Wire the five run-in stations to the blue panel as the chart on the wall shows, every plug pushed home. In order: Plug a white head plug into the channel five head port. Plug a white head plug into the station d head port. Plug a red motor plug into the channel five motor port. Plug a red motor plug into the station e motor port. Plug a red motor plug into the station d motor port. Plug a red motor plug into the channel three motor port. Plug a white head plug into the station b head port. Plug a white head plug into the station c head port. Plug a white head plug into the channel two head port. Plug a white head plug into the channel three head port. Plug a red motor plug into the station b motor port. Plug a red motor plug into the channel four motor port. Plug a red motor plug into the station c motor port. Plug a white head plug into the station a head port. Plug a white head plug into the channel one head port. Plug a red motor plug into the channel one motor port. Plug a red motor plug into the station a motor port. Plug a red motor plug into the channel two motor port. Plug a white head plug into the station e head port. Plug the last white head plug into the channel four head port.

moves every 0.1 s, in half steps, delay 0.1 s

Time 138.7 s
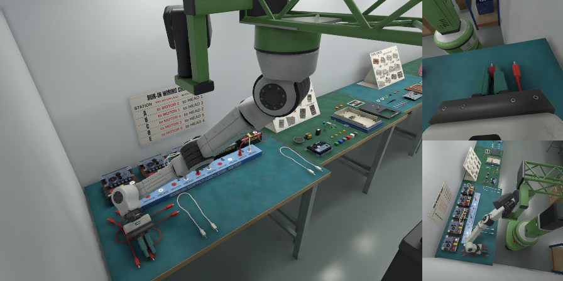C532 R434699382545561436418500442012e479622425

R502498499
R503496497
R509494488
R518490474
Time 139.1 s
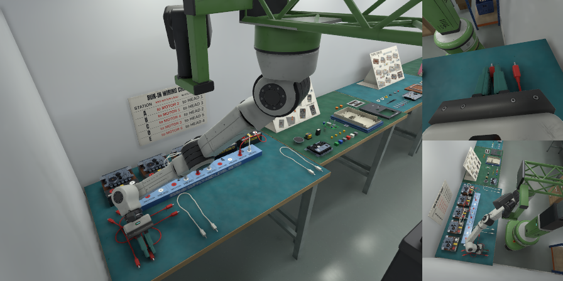C532 R435698381545562436418500443012e481623426

R530486459
R539484445
R539478445500500500500
R530468461503500501500
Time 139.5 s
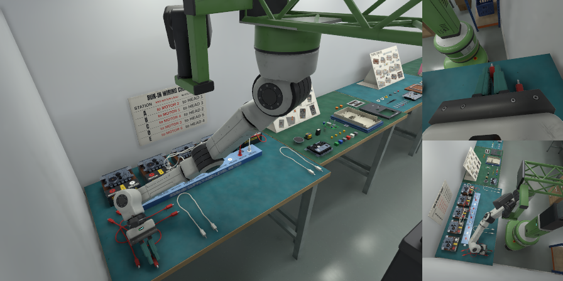C532 R442695371545562436418500442012e490629428

R514462497508498505500
R497462539517494513500
R484468578527492520500e514482550
R477476604533490526500e513474559
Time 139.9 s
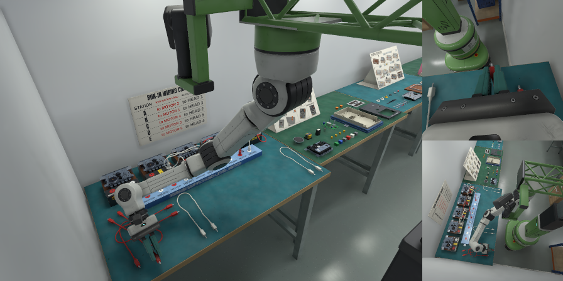C532 R443687377541573446420500440012e495628436

R471480617536490529500e511468564
R470482622539490530500e513464565
R470482622540490532500e517464564
R473484623538490533500e523464562
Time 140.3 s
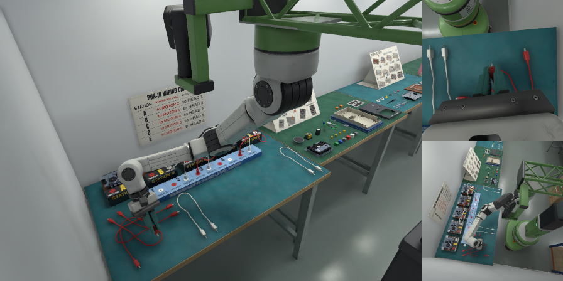C532 R436683403524593472425500434012e499621450

R473484623538490533500e528464560
R470482622538490533500e533466556
R470482622537490536500e538468552
R470482622535490536500e545472547
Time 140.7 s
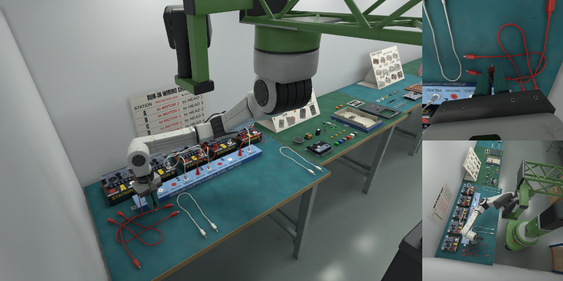C532 R430680429501600499430500429012e506614462

R470482622535488536500e550474543
R470482622535490538500e554478538
R472482621533490539500e559482534
R473484617531490538500e561488527
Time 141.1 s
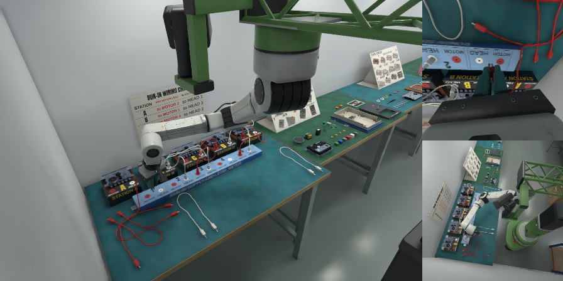C532 R424676456473593523436500423012e517609470

R474490608528492535500e551494517
R476498590524492530500e539502507
R479510563516494522500
R485522535
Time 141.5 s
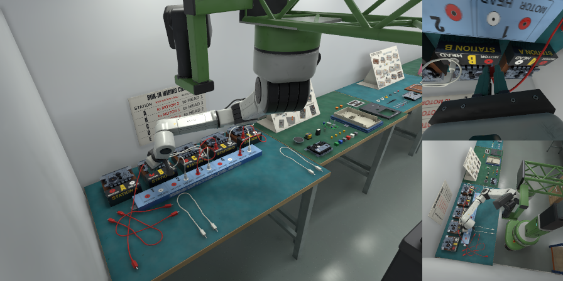C532 R419676475453580536440501420012e525608473

R491522516501500504500
R495514504501500502500
R498506501
hold
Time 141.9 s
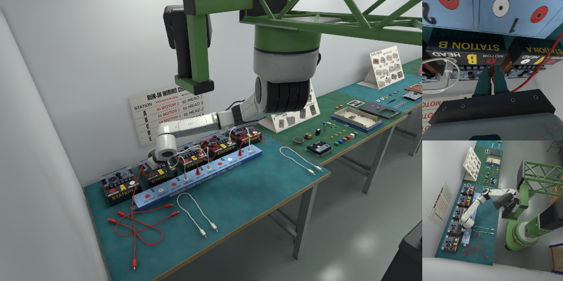C532 R417679477451579536441500420012e525609472

R500500500
hold
hold
hold
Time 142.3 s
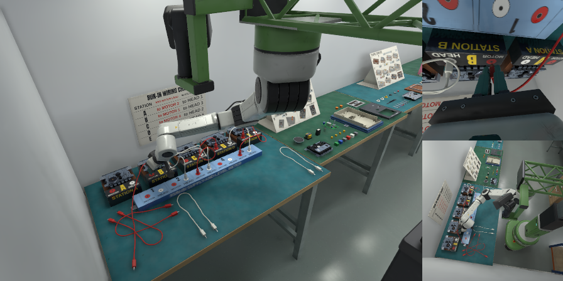C532 R417680477451579536441500420012e525609472

hold
hold
R500504500
R498508501
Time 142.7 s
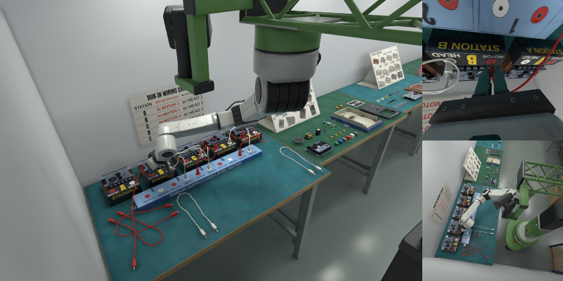C532 R417680477451579536441500420012e525610472

R498514501
R498518501
R497522499497500499500
R498524501497500497500
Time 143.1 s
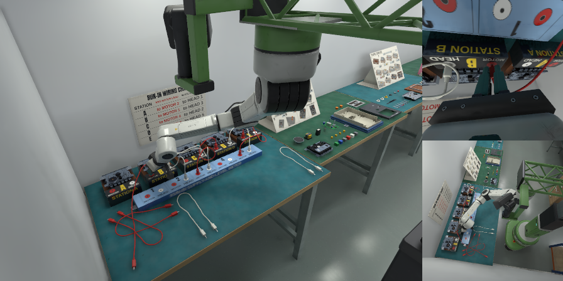C532 R417682477451579536440500420012e524610471

R498520501
hold
R499506498500500500500
R501502497501500502500
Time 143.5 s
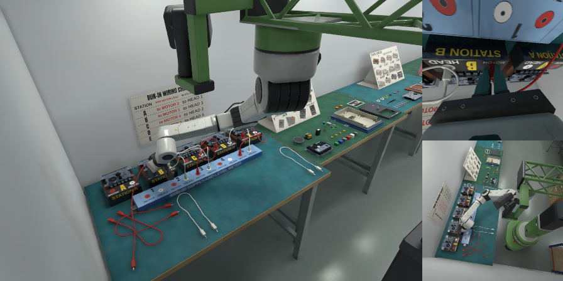C532 R417684478451579536440500420012e524611471

R501500497
hold
hold
R501500497499500498514
hold
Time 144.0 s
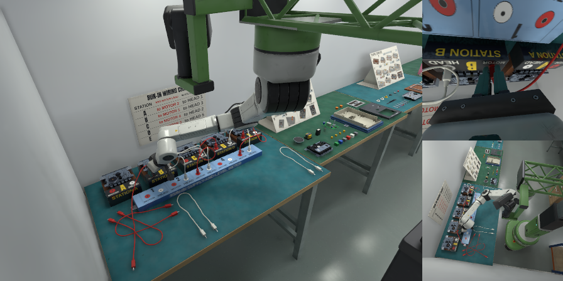C532 R417684478451579537440500420012e524611471

hold
hold
hold
R499500498500500500500
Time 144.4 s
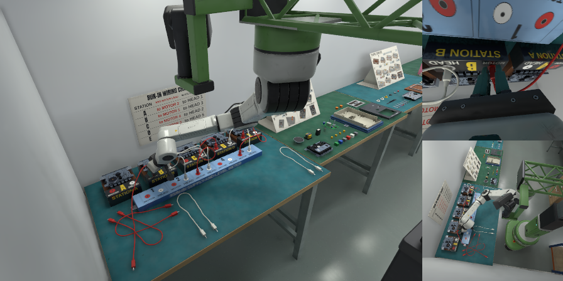C532 R417684477451579536440500420025e524611471

hold
R500498500
R502496499
R504494499
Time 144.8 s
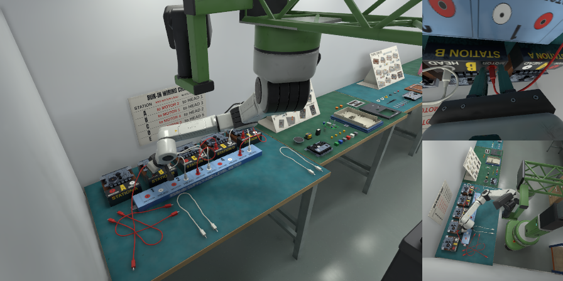C532 R417684477451579537440500420026e524611471

R512482491
R524464483
R535448474e540494511
R543436467e545492511
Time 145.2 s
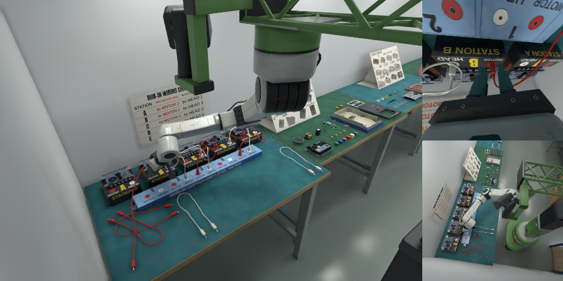C532 R422677474451579537440500420026e529610472

R541438466499506496500
R531448469496514495500
R514468474492526490500
R498488477487538488500
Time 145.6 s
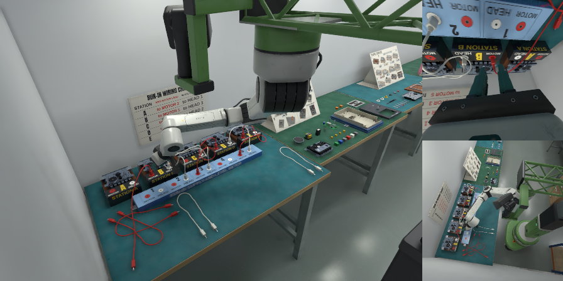C532 R428666467458582539433500426026e531608473

R487500477484546487500e420498487
R484504478482548485500e413488489
R480504480480548486500e416480491
R481506477479550489500e425484487
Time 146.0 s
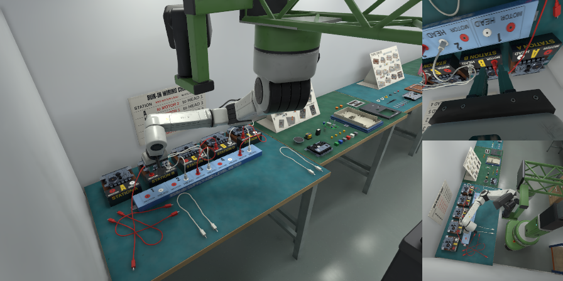C532 R425667463480590538411500454026e514607471

R481502477479550491500e433480486
R482502479478550493500e444490482
R480502482477550496500
R482506479476550498500
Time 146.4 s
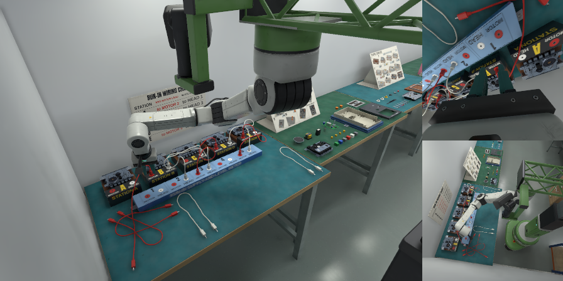C532 R421667458497596527401500490026e502605467

R480504480477548502500
R482504479478548504500
R482504479478548504500
R482504479479550506500
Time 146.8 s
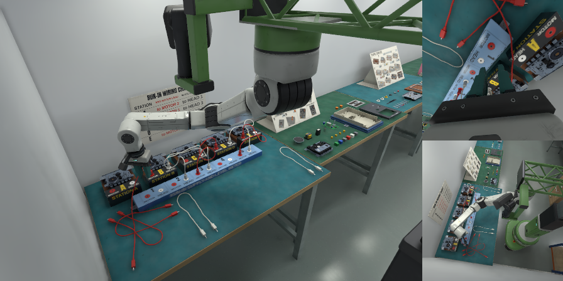C532 R417668454503599510403500526026e497608462

R482504479478550510500
R480504480479548512500e508528480
R480504480479548512500e512530481
R482504479481550513500e517532481
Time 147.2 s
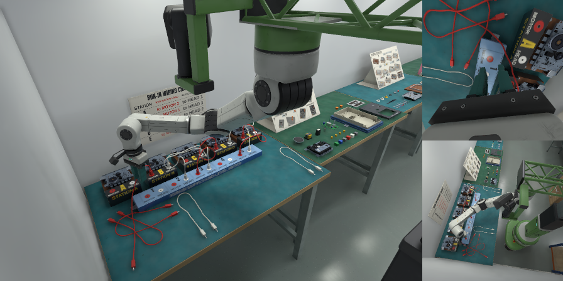C532 R412669449496600494419500559026e498613458

R482502481485550516500
R480502480485550518500
R482504479486548520500
R482506479489548521500
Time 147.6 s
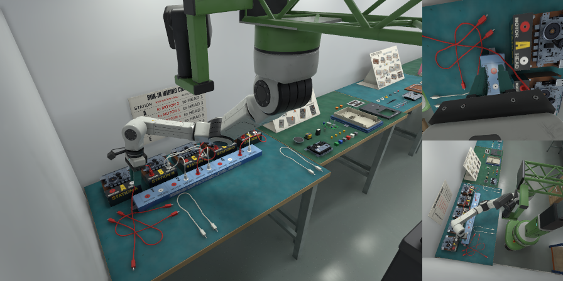C532 R408670445479597487446500584026e503620454

R482508481491550521500
R485510482491550522500
R486516484494548524500
R486520486496548523500e538550441
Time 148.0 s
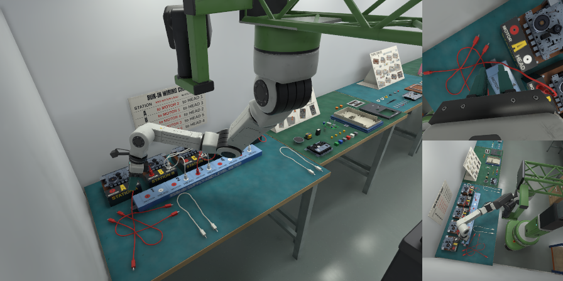C532 R405673441460591492480500598026e511630446

R488522485498550524500
R489520487500550523500
R490518489503544520500
R490512491504532516500e515516471
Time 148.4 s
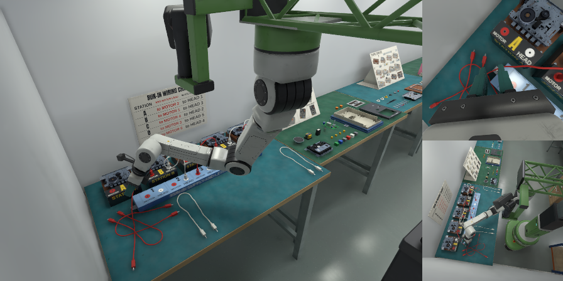C532 R402677439445583508516500599026e517639432

R490506491504524511500e505488532
R491504493503522509500e493454592
R498512494503520509500e478426619
R503514497501518508500e458406618
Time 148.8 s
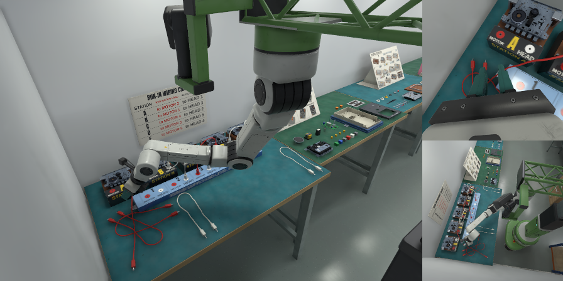C532 R400679437441578520532499595026e516631447

R502510499500516506500e451414588
R500504500e465448545
Re486480514
hold
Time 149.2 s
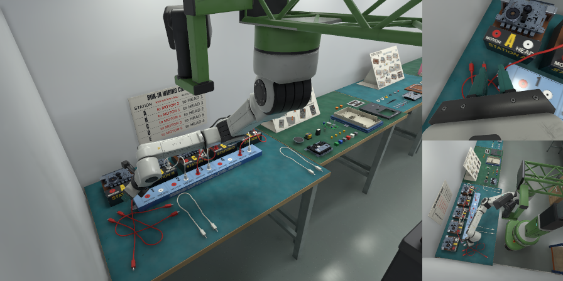C532 R401680437440576525539500592026e509619459

hold
hold
R497500497
R493500492500502500500e483492500
R480500480e458476503
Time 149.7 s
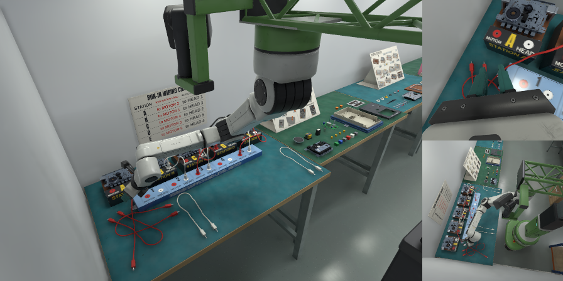C532 R400680436441576525539500592026e508618459

R465500468501504502500e435466496
R450500457501506504500e417464482
R443502450501508504500e412466469
R449514455501506502500e420472461
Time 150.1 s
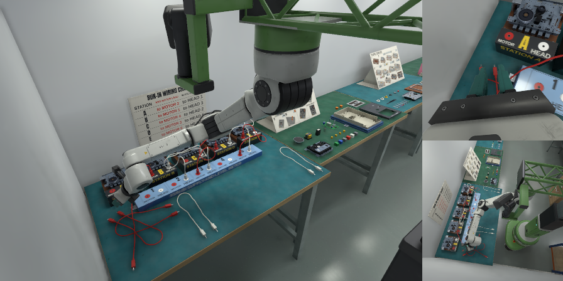C532 R390681427440575528543500590026e492611455

R459528464503504501500e434480458
R475546477e450488463
R487556488501502502500e465494468
R497556497e476498475
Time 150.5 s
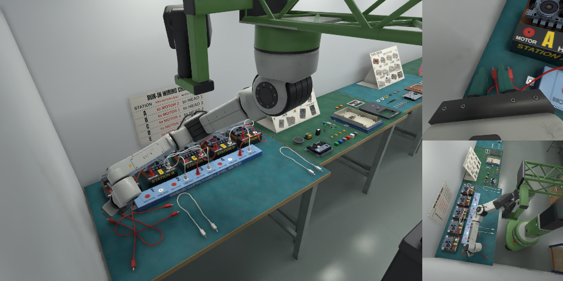C532 R384690422440574530545500589026e480608447

R502548499e484500478
R502536499e487502483
R500524500e491502486
R500514500e495500491
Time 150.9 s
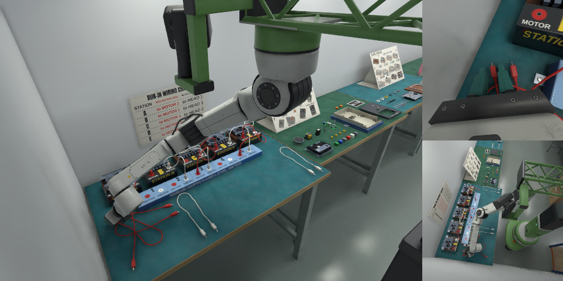C532 R384698422440574530545500589026e477608443

R500506500
hold
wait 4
R500500500500500500474
hold
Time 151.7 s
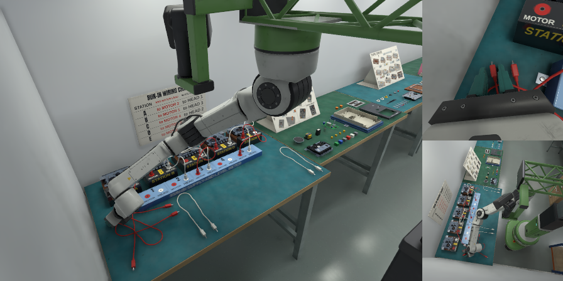C532 R384699422440574530545500589026e477608442

hold
hold
hold
hold
hold
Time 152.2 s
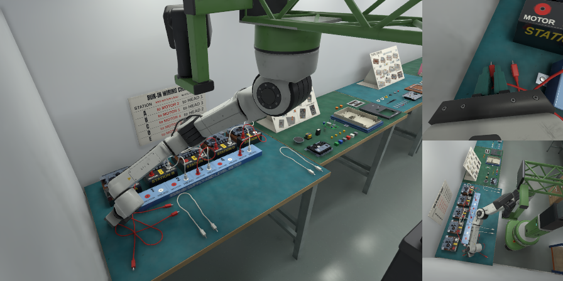C532 R384699422440574530545500589012e477608442

hold
R502496499
R502492499e494490507
R503480501499502498500e487476511
R509462501498504494500e488466519
R522442501495514491500e496462529
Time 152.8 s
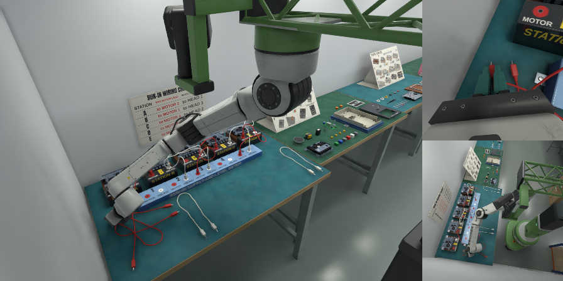C532 R384696422441575531546500589012e475604445

R538430499490526484500
R551420498485536478500
R561416499482542475500
R570420498478544476500
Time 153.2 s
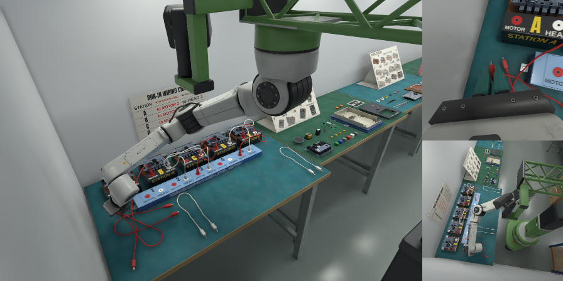C532 R393681422457584534563500578012e476597452

R574426498477546477500
R580442498478550480500
R590462497479552484500
R600480495479552489500
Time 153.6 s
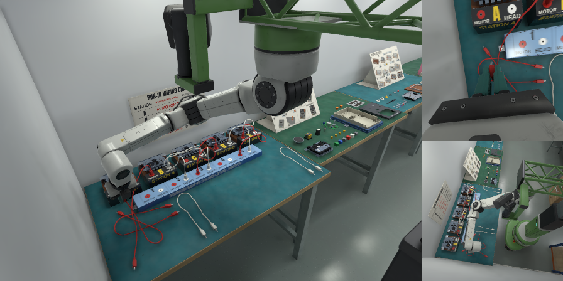C532 R409667421481594530585501552012e482596459

R606492497479554491500
R607498497480554492500
R609498496481554494500
R609498496480556497500e591540526
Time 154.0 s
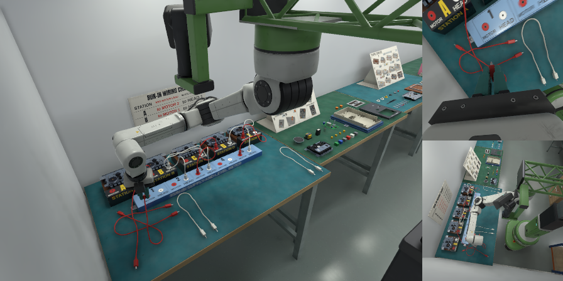C532 R432665421496598520599501516012e498604465

R609498494480556499500e593522532
R609500496481554501500e604520528
R610500498482552502500
R610502498482546502500
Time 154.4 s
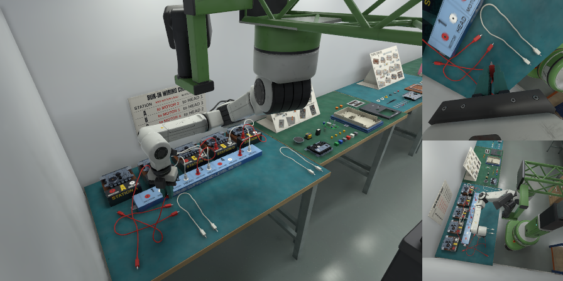C532 R455665420500600506597501476012e521610471

R608506499484540504500e643536488
R607510501489536504500e646528480
R608512503491532503500
R608512503491530503500
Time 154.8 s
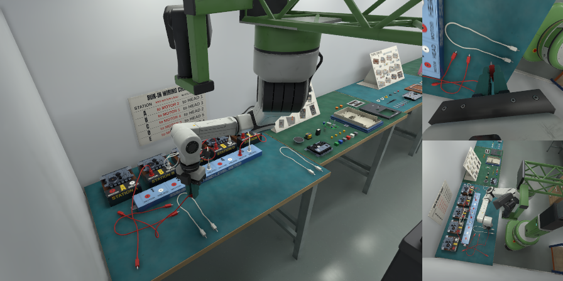C532 R478666420497600497586501450012e552614468

R606512506493530505500
R606512506493530505500
R608514505491528505500
R608514503491528505500
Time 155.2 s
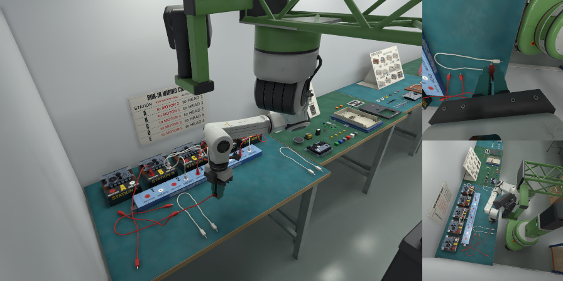C532 R501669421492599493573501432012e584606461

R606512506494528507500
R606512506494528507500
R608512503494528507500
R608512503494528507500e614410375
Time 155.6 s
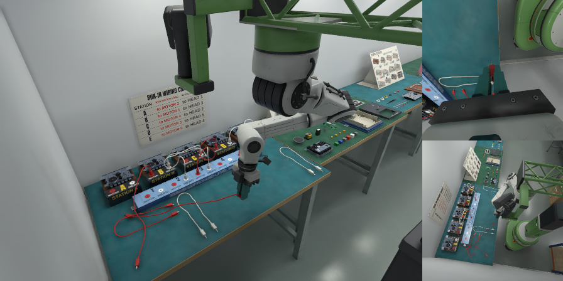C532 R524672422486598490558500418012e613587444

R608512505495528508500e598424338
R606512506496530508500e577424344
R606512506496530508500e551428355
R600512506496526508500e531446363
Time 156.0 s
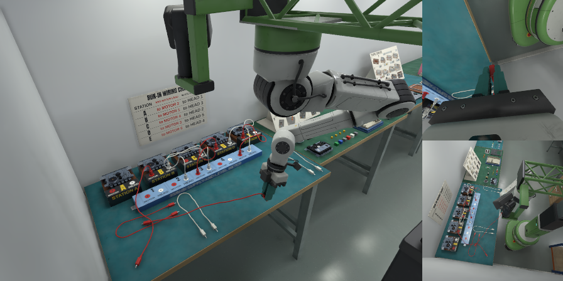C532 R547675423478597491539500408012e629571412

R587510504498522507500e515464379
R563508503500516506500e505478415
R537506501500510504500e501490451
R515502501
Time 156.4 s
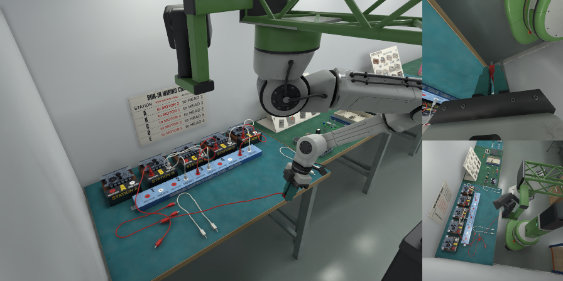C532 R563677424472596493525500403012e631566393

R504500500
hold
hold
hold
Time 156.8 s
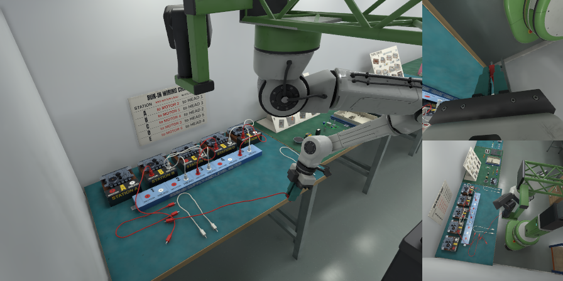C532 R564677424471596493524500403012e631566392

hold
hold
hold
hold
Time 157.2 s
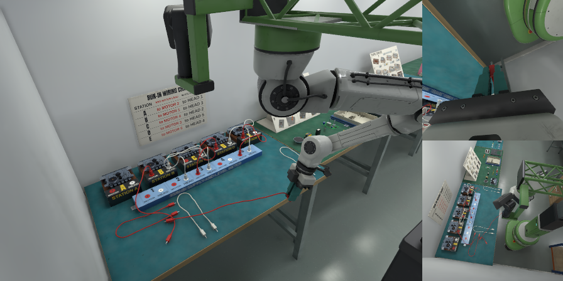C532 R564677424471596493524500403012e631566392

hold
R500494500e498502490
R498488501e498504477
R495468504500502500500e498496471
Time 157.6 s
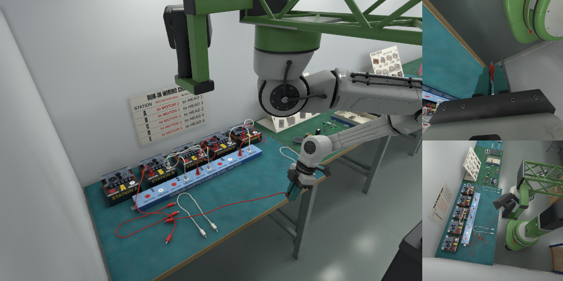C532 R564676424471596493524500403012e631566390

R491446512501504502500e501474480
R481426524500506504500e501462504
R468418540497508510500e505460519
R451430558498510511500e503488542
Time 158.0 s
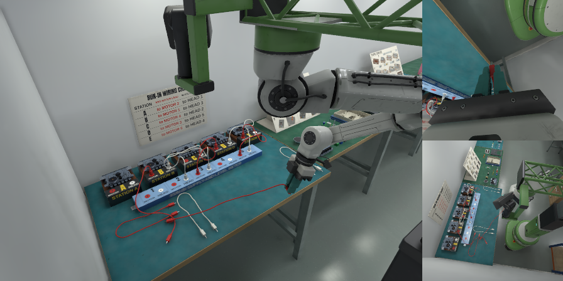C532 R561664428469595494521500402012e631559390

R438450574498512511500
R428472588499514513500
R423488597499514513500
R420498600499514513500
